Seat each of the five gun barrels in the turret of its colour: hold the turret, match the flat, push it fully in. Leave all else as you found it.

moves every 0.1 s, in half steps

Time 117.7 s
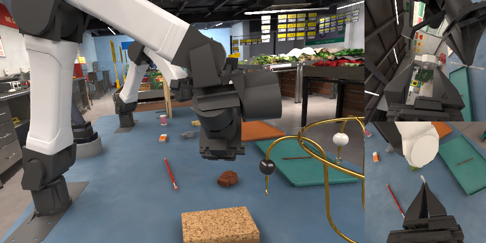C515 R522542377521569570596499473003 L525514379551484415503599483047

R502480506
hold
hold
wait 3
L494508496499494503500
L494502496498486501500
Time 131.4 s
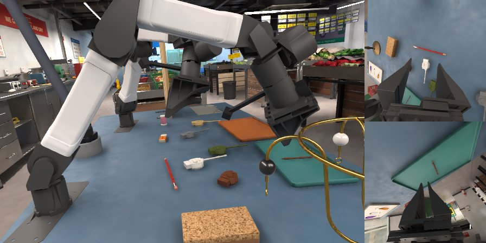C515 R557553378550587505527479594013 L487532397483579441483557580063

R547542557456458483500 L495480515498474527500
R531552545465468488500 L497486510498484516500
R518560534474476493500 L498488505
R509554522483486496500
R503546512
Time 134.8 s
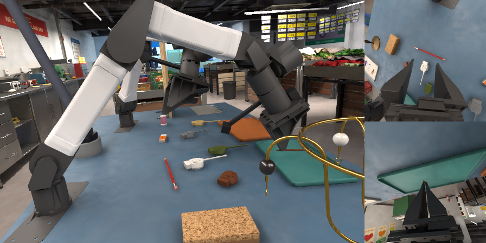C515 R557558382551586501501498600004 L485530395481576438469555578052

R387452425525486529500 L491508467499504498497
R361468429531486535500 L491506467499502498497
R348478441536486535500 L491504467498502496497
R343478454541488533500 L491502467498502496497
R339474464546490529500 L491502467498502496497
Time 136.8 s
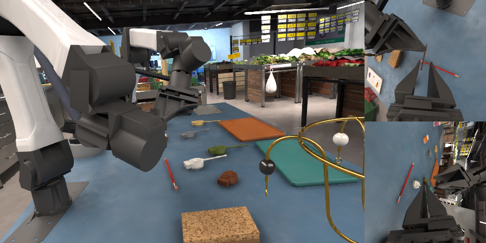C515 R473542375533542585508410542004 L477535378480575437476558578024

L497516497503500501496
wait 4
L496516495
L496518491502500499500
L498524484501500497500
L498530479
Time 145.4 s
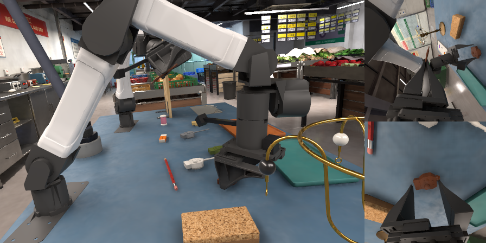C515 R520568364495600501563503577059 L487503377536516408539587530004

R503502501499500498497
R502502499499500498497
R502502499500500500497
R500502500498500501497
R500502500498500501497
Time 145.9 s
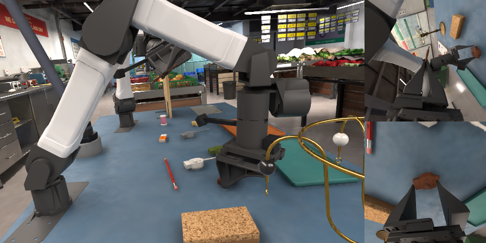C515 R520568364496600500563503577051 L487503377536516408539587530004

R502502499500500500497
R500502500500500500497
R501502502500500500497
R500502500500500500497
R500502500500500500497
hold
R500502500500500500497
R500502500
R499502503500500500497
R500502500
hold
R501496502 L502498495
R503484503499500498500 L503500501
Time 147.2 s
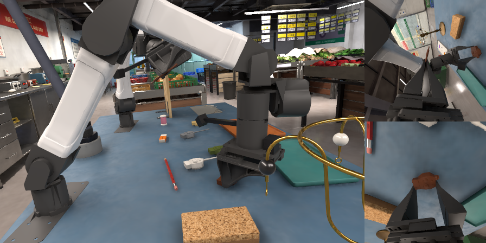C515 R520568364496600500563502577046 L487503377536516408539587530004

R502468499 L503510514499500498500
R500448496503502497500 L502524525502500499500
R485428491507504495500 L501540540507500501500
R464414485513508495500 L505546550507500501500
R436412476521514494500 L507548545505500502500
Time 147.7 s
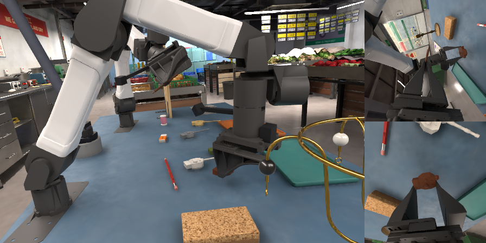C515 R517560363495600503565500576046 L488510382536519409537587533004

R404424472530518494500 L505556528506500504500
R375444480535522496500 L502558506508500503500
R359460493539524495500 L501556480508500503500
R352474508542524492500 L501560461506500504500
R356484522544526486500 L493568447509500505500
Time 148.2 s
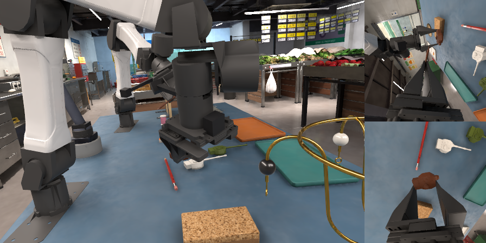C515 R493548359502596528576480562046 L489521383536525410534586537004

R366496533541526483500 L483558442507500506500
R382506539536524483500 L477542449
R409512537528518484500 L475530465501500502500
R436512533521514487500 L476526479501500502500
R460510523515510490500 L481522490501500502500
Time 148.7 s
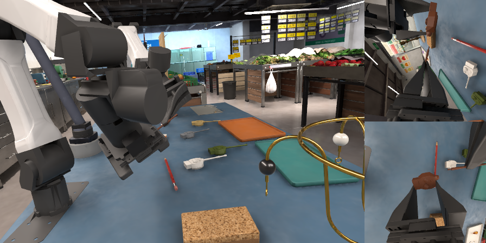C515 R472548365517587547582461543046 L485531375535530411531585542004

hold
R491502506
hold
hold
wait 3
R507496501498500496500
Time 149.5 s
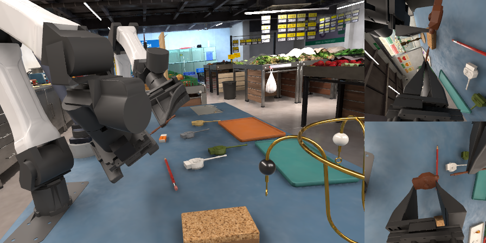C515 R468549367521584550582457538046 L483532374534530411532586541004

R513494499496500495500
R520490501495500493500
R525486503493500492500
R525482503
R522484502494500491500
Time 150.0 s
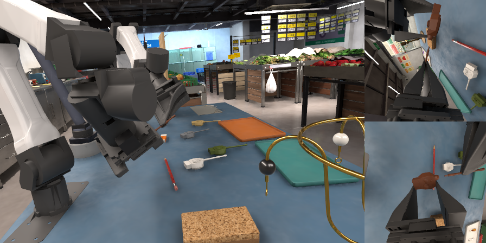C515 R470548368522585548581457539046 L483532374534530411532586541004

R517488500
hold
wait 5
R510496498497500499500
hold
R513498499
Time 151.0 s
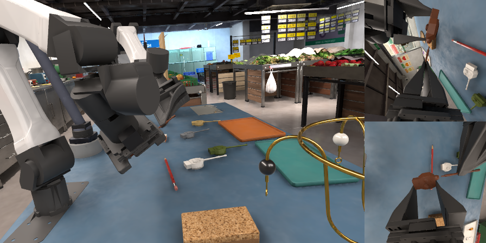C515 R472547368523585548580456540046 L483532374534530411532586541004

R515498500
R515498500
R515496500
hold
hold
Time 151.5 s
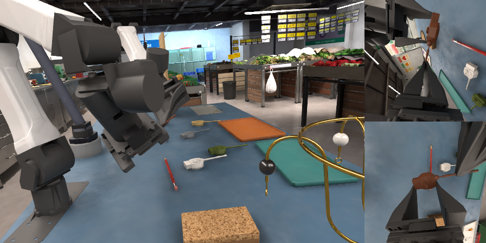C515 R473547369523585547580456540046 L483531374535529411532586541004

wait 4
R520488502503502492500 L470526499507508506500
R532478504508504484500 L445536498511518511500
R542470509511504478500 L425550500514526514500
R551464509514506475500 L406564504518532518500
R561456512518506469500 L387578505522538523500
R570446513520506464500 L367590509528544527500
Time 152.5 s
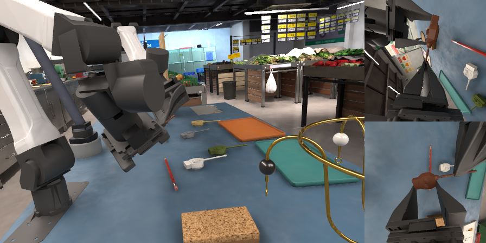C515 R474546369524584548580455539046 L482532374533530410532586540004

R577438514522506459500 L351602511532550530500
R584430515524506453500 L334612516536554535500
R590424515525506451500 L319620522539558538500
R598414518528506446500 L301632527543564541500
R605404520530508442500 L282642533549570545500
R610396520533508437500 L269650538550576549500
R612394519535508436500 L266652539553576550500
R610396520 L272648539550574549500
R601406519530506442500 L291638533546568544500
R594418518526506448500 L314626526542562539500
R584428515522506454500 L338616521538554534500
R574440513520506459500 L359602514534546530500
R565450510517506467500 L382588511529538525500
R553460509513506473500 L404574509523532519500
R543468504509504479500 L427558506519524514500
R531478502505504485500 L448542504513516510500
R522486500503502490500 L467528503509510507500
R512494497500502496500 L484514502505504502500
R500500496498500501500 L503500503502498499500
R491504495493498505500 L519486503498492496500
R487508495492498507500 L528480504496490495500
R484510492493498509500 L529476503493488494500
L526474500
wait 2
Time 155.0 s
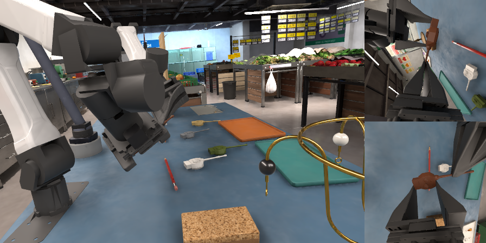C515 R473546369523584549580455539046 L483531375534529411532586541004

L524474501493490494514
hold
hold
hold
L517474500
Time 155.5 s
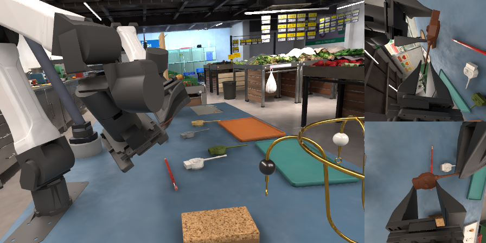C515 R472547368522585547581457540046 L485531375537529412532585541018

hold
R492504497497498503500
hold
hold
R496502500 L507476506495498498500
R497500499 L502478516497500499500
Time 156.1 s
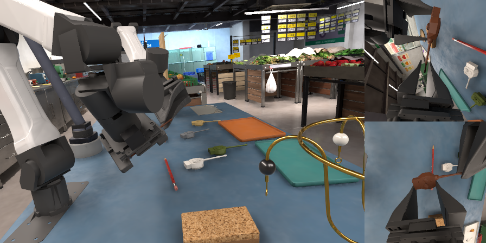C515 R472547368521586547581458541046 L485531375537529412532585541018

R503498497497498503500 L501484528503500501500
R514494492495496504500 L496496538510500503500
R536488483490492506500 L501514545522500506500
R561484475482486509500 L509532548532500511500
R590488472475482512500 L520554554546496518500
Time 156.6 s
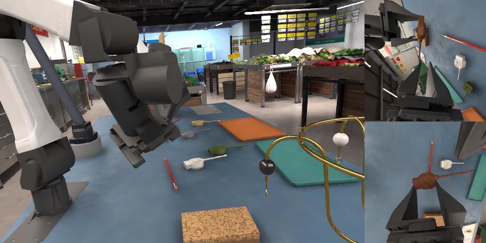C515 R476546366516589543581463546046 L485532381536539415529582549018

R612494474467476515500 L529562555556494520500
R631508481464474517500 L529558561560494521500
R640524488461472516500 L526558569563494522500
R640544499460474514500 L515556585564494524500
R631560509462474513500 L507548592562494525500
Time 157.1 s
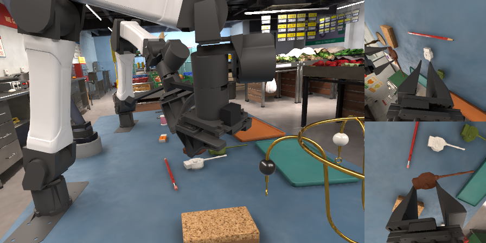C515 R506549362500598517571488569046 L489546397528578445512554583018

R610572516468478511500 L501532586554496521500
R587580518473482507500 L497518572544498519500
R554582515481486506500 L499508550531500511500
R526578511488492507500 L503504533520500507500
R511562506493496505500
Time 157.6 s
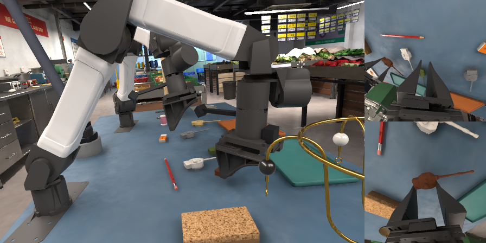C515 R519564365493600502563503578046 L488548409518592467507533594018

R507546501
R503530501 L506504504
R496524502
hold
R496516500
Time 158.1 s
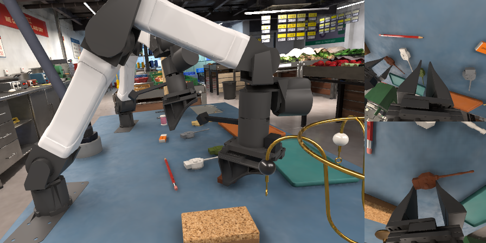C515 R521568365495600501563503578046 L487548410518593467507532594018

hold
R496514500
R496512500499500503517
hold
hold
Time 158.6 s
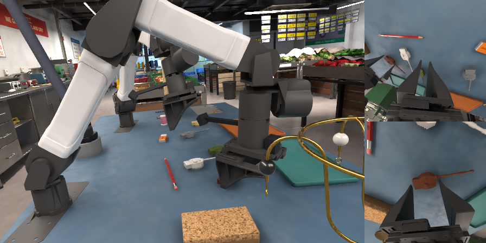C515 R520568365494600501563503578063 L487548410518593467507532594018

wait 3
R499498498498500501500
R503482497499500498500
R502460499499498498500
R499438503498494496500
R484418502500486494500
R462404502501474491500
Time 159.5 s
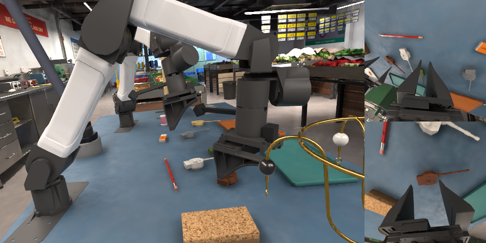C515 R518560365493600501560503580063 L487548410518593467507532594018

R436398502501460491500
R412402501501450493500
R384414497501442497500
R374428493500438500500
R378442491500442500500
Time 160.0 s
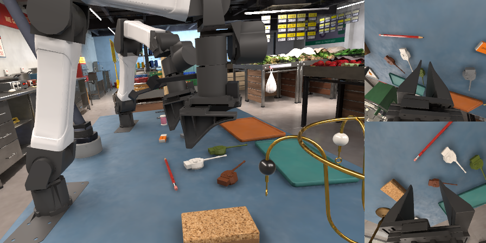C515 R499542365498600501526500597063 L487548410518593467507532594018

R393454492500448500500
R416468491499460498500
R441480492499470498500
R463490494
R477494496
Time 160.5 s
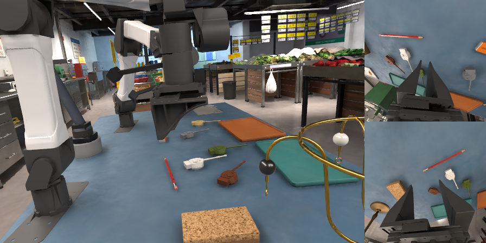C515 R486537363499600501504499600063 L487548410518593467507532594018

hold
hold
hold
hold
hold
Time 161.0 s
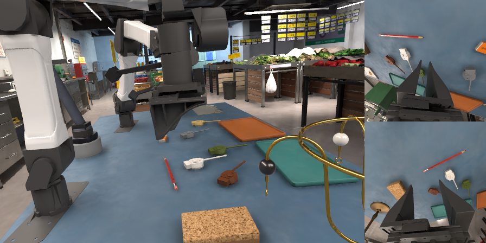C515 R486536363499600501503499600063 L487548410518593467507532594018

hold
hold
hold
hold
hold
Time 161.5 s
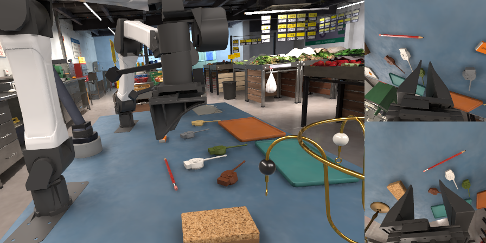C515 R486536363499600501503499600063 L487548410518593467507532594018

done
